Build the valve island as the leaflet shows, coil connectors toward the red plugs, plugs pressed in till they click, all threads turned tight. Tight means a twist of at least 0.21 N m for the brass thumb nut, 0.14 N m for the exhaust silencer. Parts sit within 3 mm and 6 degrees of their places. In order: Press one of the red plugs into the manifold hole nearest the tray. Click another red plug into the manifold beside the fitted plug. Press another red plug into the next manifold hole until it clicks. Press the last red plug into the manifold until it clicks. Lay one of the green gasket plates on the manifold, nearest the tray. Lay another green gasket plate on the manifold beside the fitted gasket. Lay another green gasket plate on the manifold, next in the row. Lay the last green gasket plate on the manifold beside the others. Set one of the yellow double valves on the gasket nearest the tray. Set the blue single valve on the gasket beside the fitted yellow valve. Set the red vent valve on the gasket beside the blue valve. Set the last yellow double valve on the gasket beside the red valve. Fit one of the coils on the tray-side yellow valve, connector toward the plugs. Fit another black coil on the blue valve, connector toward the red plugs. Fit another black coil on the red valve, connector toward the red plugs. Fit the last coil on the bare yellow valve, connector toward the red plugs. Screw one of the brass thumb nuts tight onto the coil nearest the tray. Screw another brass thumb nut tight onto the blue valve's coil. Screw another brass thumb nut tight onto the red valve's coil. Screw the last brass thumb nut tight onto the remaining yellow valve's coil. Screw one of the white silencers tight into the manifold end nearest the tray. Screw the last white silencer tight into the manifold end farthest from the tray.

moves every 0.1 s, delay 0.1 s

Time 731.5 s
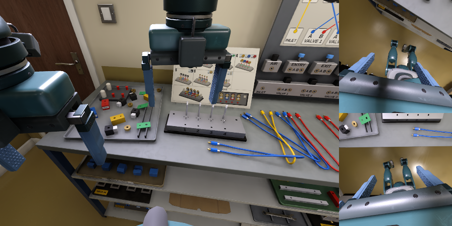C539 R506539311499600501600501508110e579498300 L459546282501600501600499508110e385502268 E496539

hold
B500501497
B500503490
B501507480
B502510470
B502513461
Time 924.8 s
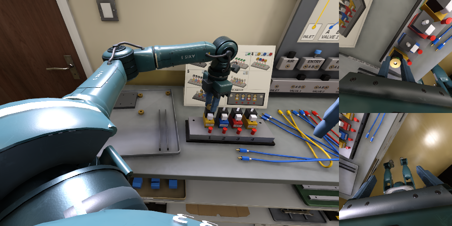C540 R566539277500600501570501428110e604497214 L540584362501600501531500405033e465538352 E546540

hold
L500500500500496500500
L500500500500477500500
L500500500500456500500
L500500500500446500500e500497500
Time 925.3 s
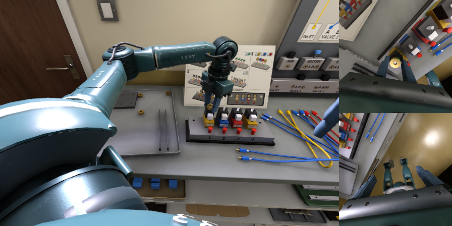C540 R566539277500600501570501428110e604497214 L540584362501600501552500415033e465538352 E546540

Re501503501 L500500500500444500500
L500500500500444500500e500499500
L500500500500443500500
L500499500500443499500
L500501500500444500500
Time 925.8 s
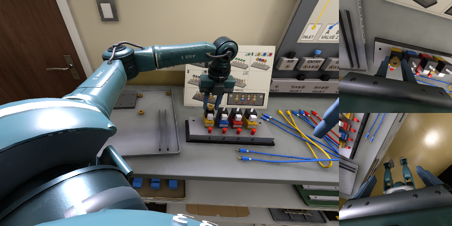C540 R566539277500600501570501428110e604497214 L540585362501600501600499504033e465538352 E546540

Re499500500 L500500500500444500500e500497500
L500500500500444500500
L500500500500444500500
L500500500500444500500
L500500500500444500500
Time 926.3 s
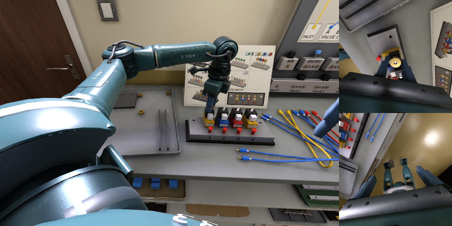C540 R566539277500600501570501428110e604497214 L540584362501600501546499589033e465537352 E546540

L500500500500444500500
L500501500500443500500e500498500
L500501500500443500500
L500500500500444500500
L500500500500444500500
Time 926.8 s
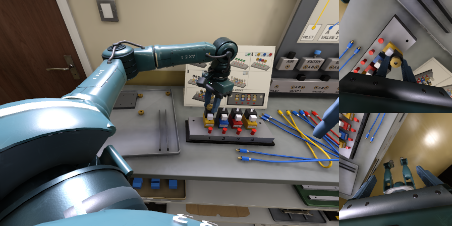C540 R566539277500600501570501428110e604497214 L540585362501600500445500583033e465537352 E546540

L500500500500444500500
L500500500500444500500e500498500
L500500500500444500500
L500500500500444500500
L500500500500444500500
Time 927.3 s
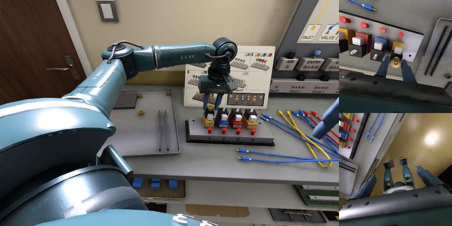C540 R566539277500600501570501428110e605497214 L540585362502600500400502493033e465537352 E546540

L500500500500444500500e501498500
L500500500500443500500
L500499500500447500500
L500500500500467500500
L500500500500488500485
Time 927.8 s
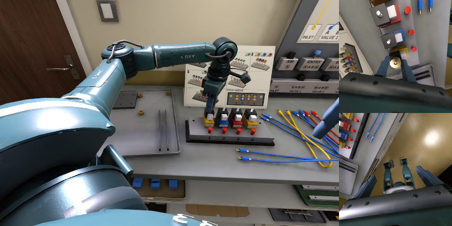C540 R566539277500600501570501428110e604497214 L540585362502600501451502413033e465537352 E546540

hold
hold
L500500500
L500500500500505500500
L500500500500524500500
